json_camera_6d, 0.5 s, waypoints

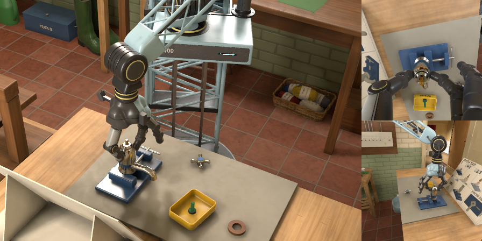R -144 78 1518, -4 78 62, 65 -45 61, 38, tips 0 -32 175, 30 94 176, 0 29 178, -30 95 176. Base. Camera 1144, 4 -78 -63
{"arm": {"position": [-0.144, 0.078, 1.518], "rotation": [-0.759, -0.425, 0.493, 0.650, -0.452, 0.611], "gripper": 0.038, "thumb": [0.000, -0.032, 0.175], "index": [0.030, 0.094, 0.176], "middle": [0.000, 0.029, 0.178], "ring": [-0.030, 0.095, 0.176]}, "base": [0.000, 0.000, 0.000]}

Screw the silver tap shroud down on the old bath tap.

{"arm": {"position": [-0.147, 0.077, 1.521], "rotation": [-0.593, -0.518, 0.616, 0.804, -0.346, 0.483], "gripper": 0.023, "thumb": [0.000, -0.014, 0.169], "index": [0.030, 0.095, 0.176], "middle": [0.000, 0.002, 0.168], "ring": [-0.030, 0.095, 0.176]}, "base": [0.000, 0.000, -0.001]}
